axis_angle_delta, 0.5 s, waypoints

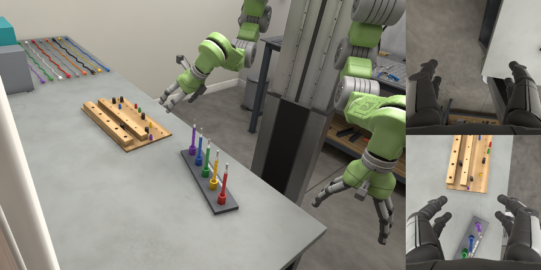R 394 -238 216, 0 -55 -83, -100 -1 0, 92, tips 18 -56 147, 18 53 147, -18 52 147, -18 -54 147. L 452 377 176, 0 0 -100, 0 -100 0, 126, tips 18 74 147, 18 -74 147, -18 -74 147, -18 74 147. Base. Camera 1054 394 670, -67 -51 -54, -65 76 8

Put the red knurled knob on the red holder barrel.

right position: 0.5 -10.6 -4.2; rotation: 0.10 -0.05 -0.99 42.6; gripper: 6.0; thumb: 0.0 1.4 0.0; index: 0.0 -2.2 0.0; middle: 0.0 -2.2 0.0; ring: 0.0 2.0 0.0
left position: 0.0 0.0 0.0
base: 0.0 0.0 0.0
